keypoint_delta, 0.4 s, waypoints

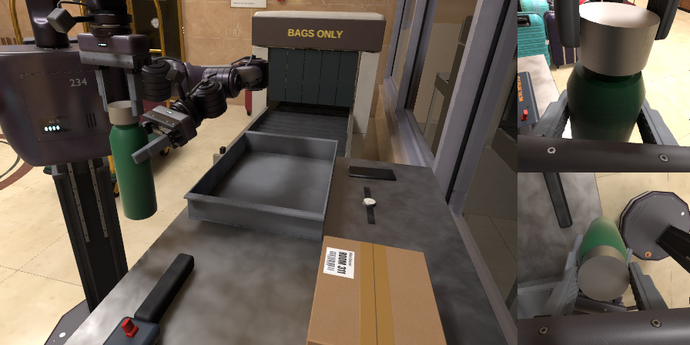R -240 168 603, 0 100 0, -93 0 37, 52. L -240 252 601, -65 31 -69, -73 0 69, 64. Camera 495, 1 44 90, 100 -2 0

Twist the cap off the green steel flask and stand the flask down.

R501473501491500506508500496 L502499502507500493493500506
